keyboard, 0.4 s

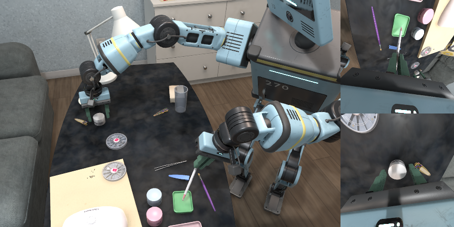R -293 743 876, -1 100 0, -94 -1 -33, 62. L 89 647 544, -42 89 15, -91 -42 -6, 6. Camera 776, 0 64 77, 100 0 0

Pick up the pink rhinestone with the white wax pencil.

R> a14 r34 s1 i3 q12 j4 L> x6
